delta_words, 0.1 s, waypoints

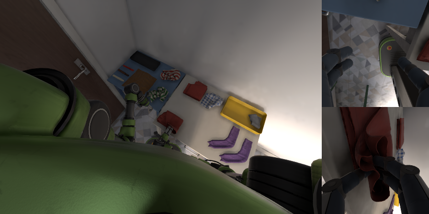R 76 857 178, 49 43 76, 24 -90 36, 0, tips 0 -11 142, 12 4 146, -12 1 145. L -126 810 341, -2 100 1, 88 2 -48, 75, tips 0 47 146, 12 -45 146, -12 -45 147. Base. Camera 1670, 0 92 39, 100 0 0

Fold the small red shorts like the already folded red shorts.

R left 4 down 7 near 6 tipaway 0t500523487i500478487m500480488 L right 0 tipaway 0 close 1t500500500i500500500m500500500 B500500500
